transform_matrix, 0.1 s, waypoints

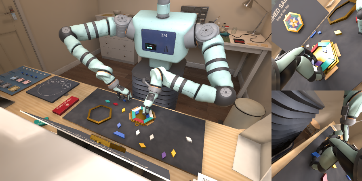R 338 -102 7, -1 4 -100, -12 99 4, 6, tips 15 25 90, 15 50 91, 5 37 56. L 380 51 16, -3 0 -100, -100 3 3, 11, tips 16 -22 90, 15 -54 91, 5 -38 52. Base. Camera 891 210 543, -74 -33 -59, -41 91 1
right matrix: -0.992 -0.124 -0.006 0.338 -0.124 0.992 0.035 -0.102 0.001 0.036 -0.999 0.007; gripper: 0.006; thumb: 0.015 0.025 0.090; index: 0.015 0.050 0.091; middle: 0.005 0.037 0.056
left matrix: -0.028 -0.999 -0.032 0.380 -1.000 0.028 0.004 0.051 -0.003 0.032 -0.999 0.016; gripper: 0.011; thumb: 0.016 -0.022 0.090; index: 0.015 -0.054 0.091; middle: 0.005 -0.038 0.052
base: 0.000 0.000 0.000

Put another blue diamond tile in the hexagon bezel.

right matrix: -0.992 -0.123 -0.002 0.338 -0.123 0.992 0.035 -0.102 -0.002 0.035 -0.999 0.007; gripper: 0.000; thumb: 0.016 0.031 0.088; index: 0.016 0.045 0.089; middle: 0.005 0.037 0.055
left matrix: -0.029 -0.996 -0.079 0.375 -1.000 0.028 0.006 0.053 -0.004 0.079 -0.997 0.016; gripper: 0.019; thumb: 0.014 -0.016 0.091; index: 0.015 -0.058 0.091; middle: 0.005 -0.037 0.057
base: 0.000 -0.001 0.000
